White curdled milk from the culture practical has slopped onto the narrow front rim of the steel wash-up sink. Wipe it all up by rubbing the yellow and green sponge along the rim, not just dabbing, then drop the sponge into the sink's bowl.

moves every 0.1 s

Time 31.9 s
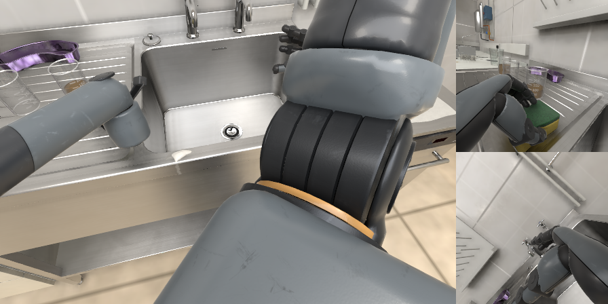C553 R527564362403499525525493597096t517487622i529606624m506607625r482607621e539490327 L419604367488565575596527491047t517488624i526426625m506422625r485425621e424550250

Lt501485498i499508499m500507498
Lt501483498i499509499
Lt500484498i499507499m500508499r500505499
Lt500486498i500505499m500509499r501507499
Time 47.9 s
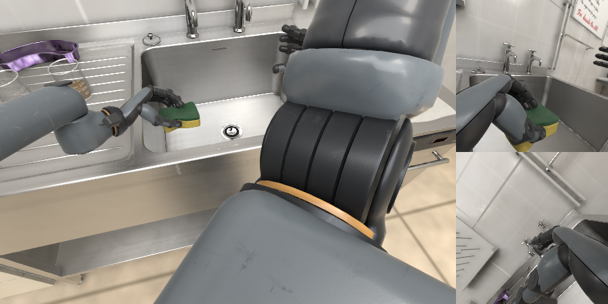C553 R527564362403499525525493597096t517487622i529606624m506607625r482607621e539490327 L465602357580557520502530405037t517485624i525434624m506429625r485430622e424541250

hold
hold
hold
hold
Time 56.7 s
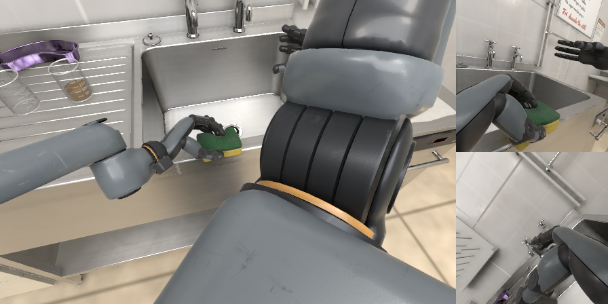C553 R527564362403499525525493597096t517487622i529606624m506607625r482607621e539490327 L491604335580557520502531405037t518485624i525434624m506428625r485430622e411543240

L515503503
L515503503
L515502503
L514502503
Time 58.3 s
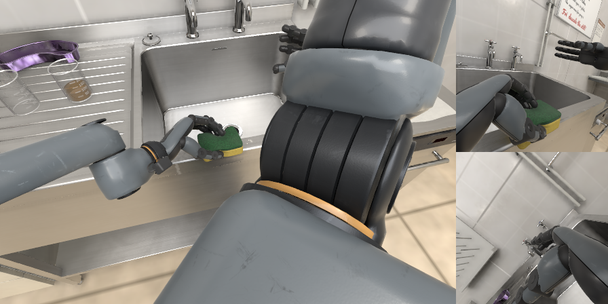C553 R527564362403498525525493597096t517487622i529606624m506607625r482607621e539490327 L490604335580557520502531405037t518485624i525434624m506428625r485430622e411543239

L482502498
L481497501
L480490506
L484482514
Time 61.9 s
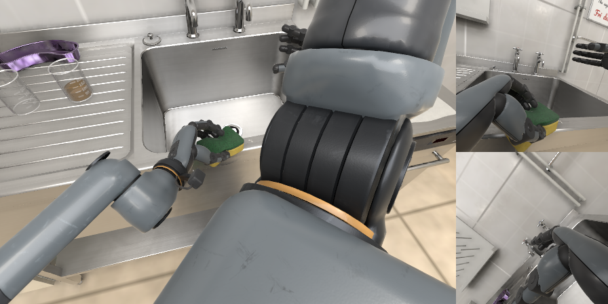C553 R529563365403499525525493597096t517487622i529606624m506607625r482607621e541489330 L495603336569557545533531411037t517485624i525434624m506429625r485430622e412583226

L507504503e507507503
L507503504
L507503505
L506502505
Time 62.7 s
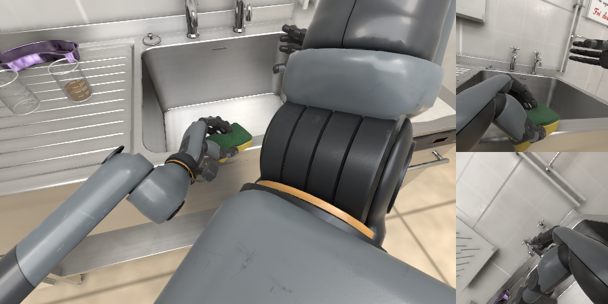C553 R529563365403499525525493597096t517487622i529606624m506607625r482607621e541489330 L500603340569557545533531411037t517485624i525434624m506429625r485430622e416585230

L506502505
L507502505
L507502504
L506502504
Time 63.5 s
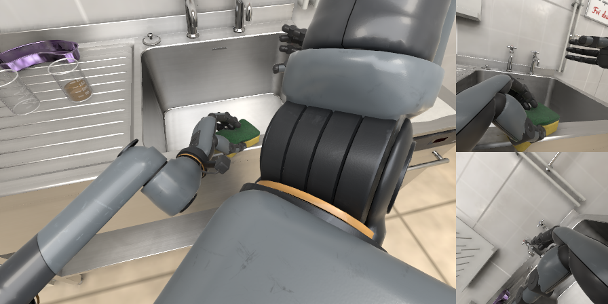C553 R529563365403499525525493597096t517487622i529606624m506607625r482607621e541489330 L505603343569557545533531411037t517485624i525434624m506429625r485430622e420586234

L507502505
L507502505
L507502505
L507502505
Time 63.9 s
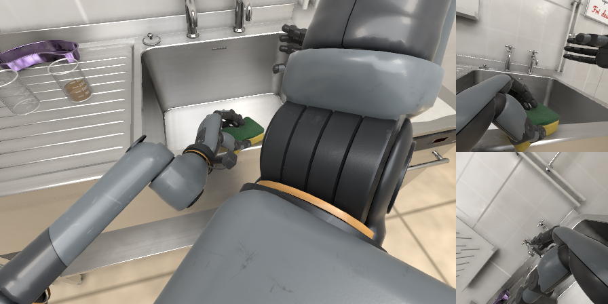C553 R529563365403499525525493597096t517487622i529606624m506607625r482607621e541489330 L508603345569557545533531411037t517485624i525434624m506429625r485430622e423586236

L507502505
L508502505e505496507
L508502506e504493509
L508501506e505493509
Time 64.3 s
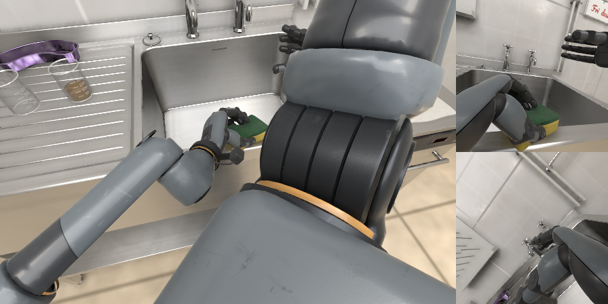C553 R527564362403499525525493597096t517487622i529606624m506607625r482607621e539490327 L508604344568557545533531411037t518485624i525434624m506429625r485430622e423585236

L508501507e505492510
L507500510e506491511
L503499513e504486513
L497497517e502483512
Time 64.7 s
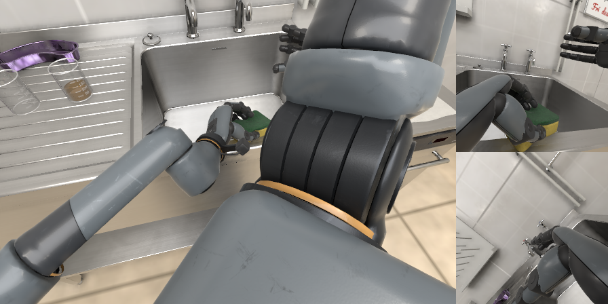C553 R529563365403499525525493597096t517487622i529606624m506607625r482607621e541489330 L513603352569557545533531411037t518485624i525434624m506429625r485430622e427579244

L490497519e501482511
L484496520
L474497518
L465499516
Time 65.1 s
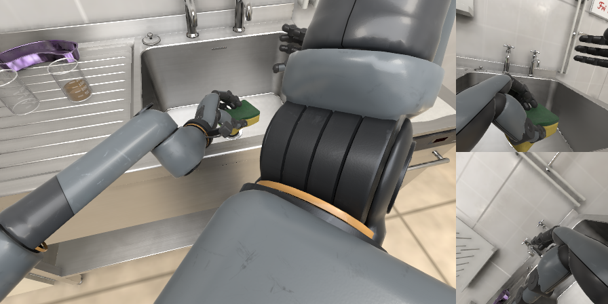C553 R529563365403499525525493597096t517487622i529606624m506607625r482607621e541489330 L505601360569557545533531411037t517485624i525434624m506429625r485430622e426570248

L461501514
L462501513
L471500510
L481500507
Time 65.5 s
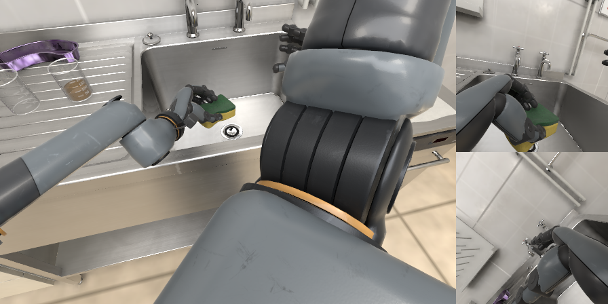C553 R529563365403499525525493597096t517487622i529606624m506607625r482607621e541489330 L489602366569557545533531411037t517485624i525434624m506429625r485430622e422559249

L491500503
hold
hold
hold
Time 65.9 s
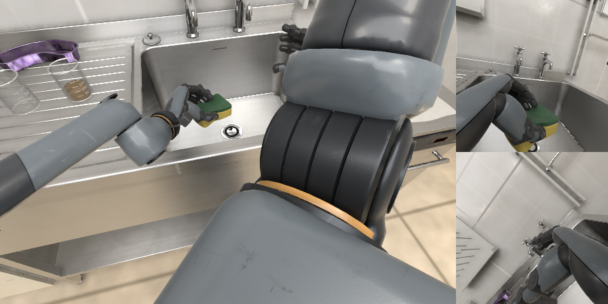C553 R529563365403499525525493597096t517487622i529606624m506607625r482607621e541489330 L487601366569557545533531411037t517485624i525434624m506429625r485430622e422557250

hold
hold
hold
L501501499
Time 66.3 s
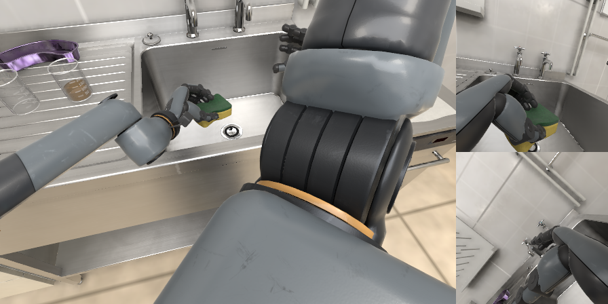C553 R529563365403499525525493597096t517487622i529606624m506607625r482607621e541489330 L487602366569557545533531411037t517485624i525434624m506429625r485430622e422557249

hold
hold
hold
hold
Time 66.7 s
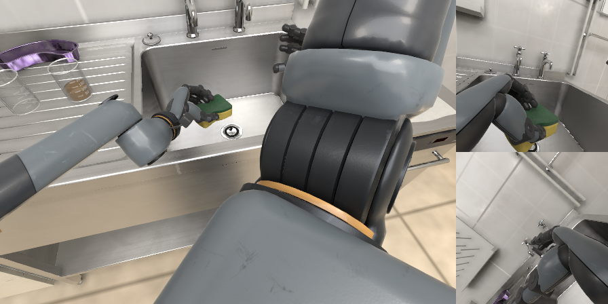C553 R529563365403499525525493597096t517487622i529606624m506607625r482607621e541489330 L488602366569557545533531411037t517485624i525434624m506429625r485430622e422558249

hold
hold
hold
Lt500496500i500499501m500503500r500501499
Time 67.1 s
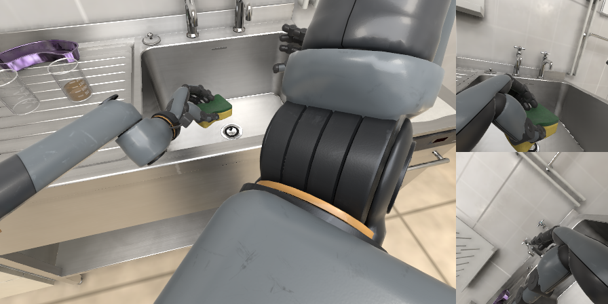C553 R529563365403499525525493597096t517487622i529606624m506607625r482607621e541489330 L488602366569557545533531411037t517485624i525434624m506429625r485430622e422557249

Lt499502501i501491502m500495501r499493501
Lt499513501i502477502m500481501r499484501
Lt500518500i503470500m500475499r498479500
Lt500516498m500478497r498483500
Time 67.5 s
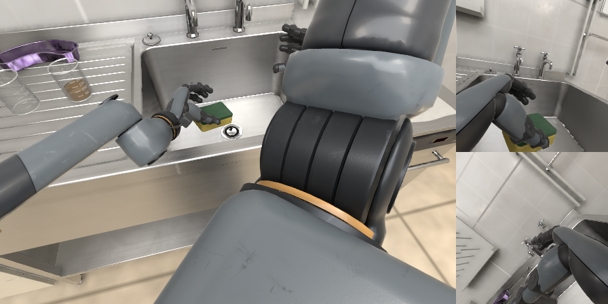C553 R529563365403499525525493597096t517487622i529606624m506607625r482607621e541489330 L488602366569557545533531411069t516498625i527412627m506412627r484415623e422557249

Li501489498m500488498r499486498
Lt500503499m500496499
hold
hold
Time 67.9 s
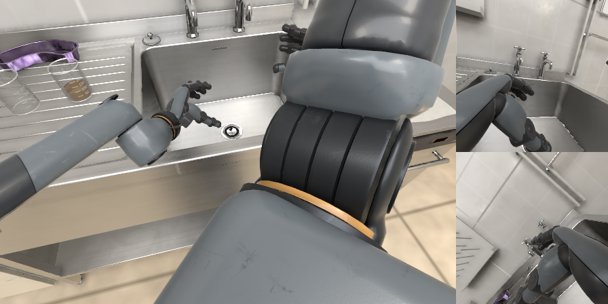C553 R529563365403499525525493597096t517487622i529606624m506607625r482607621e541489330 L488602366569557545533531411089t516506623i528401625m506400624r483401621e422557249

hold
hold
hold
L499498500
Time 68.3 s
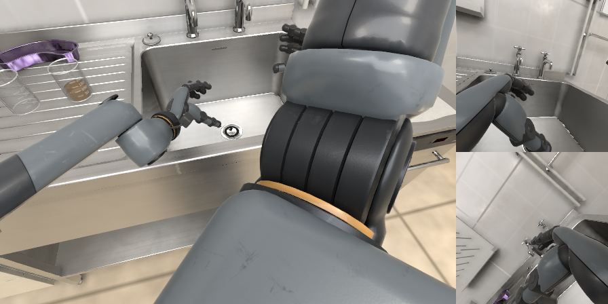C553 R529563365403499525525493597096t517487622i529606624m506607625r482607621e541489330 L488602366569557545533531411089t516506623i528401625m506400624r483401621e422557249

L498492498499501500500
L496485496499502500500
L492473492500503500500
L487465487500504500500
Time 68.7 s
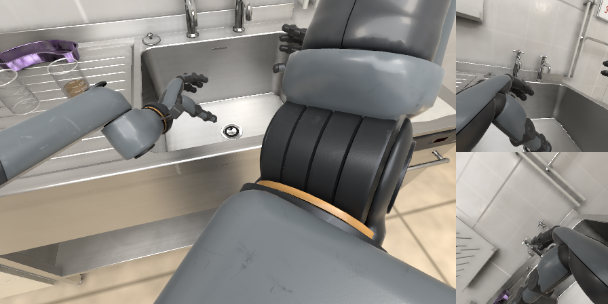C553 R529563365403499525525493597096t517487622i529606624m506607625r482607621e541489330 L485593363570557543530531410089t516506623i528401625m506400624r483401621e420548249

L480465481499506499500
L475470475499508499500
L472474473499509500500
L473479474500509500500
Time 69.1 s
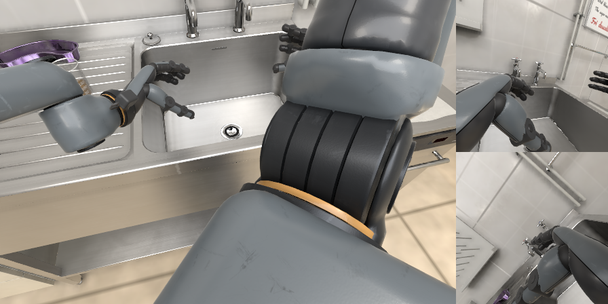C553 R529563365403498525525493597096t517487622i529606624m506607625r482607621e541489330 L474580353574557534520530407089t516506623i528401625m506400624r483401621e416524242

L480485481500507500500
L488491488499504500500
L495496495499502500500
hold
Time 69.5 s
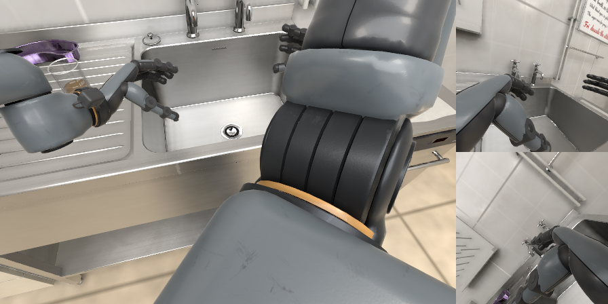C553 R529563365403499525525493597096t517487622i529606624m506607625r482607621e541489330 L470576348576557530515530406089t516506623i528401625m506400624r483401621e416516238

L500500500
hold
hold
hold
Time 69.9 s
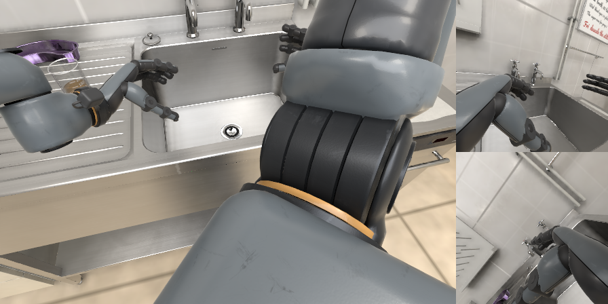C553 R529563365403499525525493597096t517487622i529606624m506607625r482607621e541489330 L470576348576557530515530406089t516506623i528401625m506400624r483401621e416516238

L499500500
hold
hold
hold
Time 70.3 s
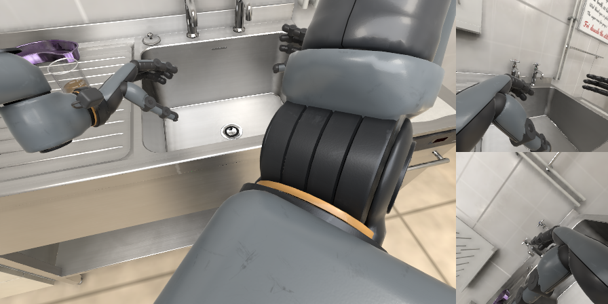C553 R529563365403499525525493597096t517487622i529606624m506607625r482607621e541489330 L470576348576557530515530406089t516506623i528401625m506400624r483401621e416516238

hold
hold
hold
hold
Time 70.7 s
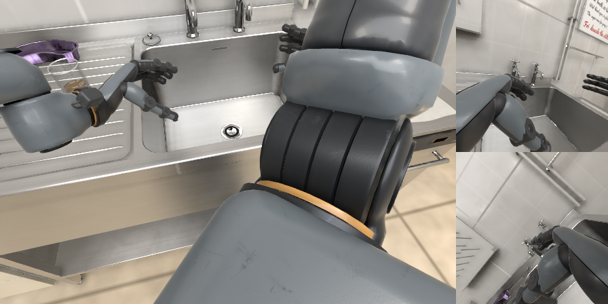C553 R529563365403499525525493597096t517487622i529606624m506607625r482607621e541489330 L470576348576557530515530406089t516506623i528401625m506400624r483401621e416516238

hold
hold
hold
hold
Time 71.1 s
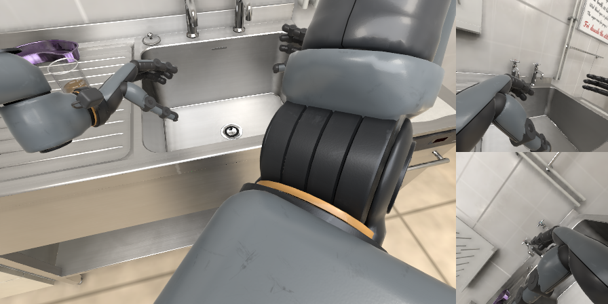C553 R529563365403499525525493597096t517487622i529606624m506607625r482607621e541489330 L470576348576557530515530406089t516506623i528401625m506400624r483401621e416516238

hold
hold
hold
hold
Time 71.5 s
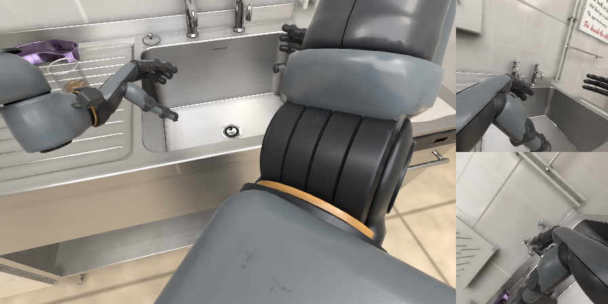C553 R529563365403499525525493597096t517487622i529606624m506607625r482607621e541489330 L470576348576557530515530406089t516506623i528401625m506400624r483401621e416516238

done
